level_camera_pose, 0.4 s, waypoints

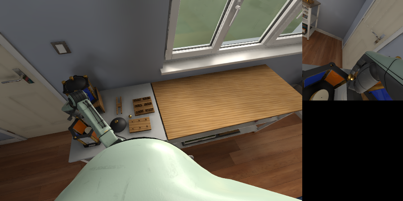R -496 737 388, 0 100 0, -96 0 30, 10, tips 19 36 149, 21 77 151, 8 53 85, -13 50 75. Base. Camera 1667, 0 82 57, 100 0 0
R376684347500600500404500530010t500500500i500500500m500500500r500500500 B500500500

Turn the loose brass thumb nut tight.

R376684347500600500405500530012t488501499i512500499
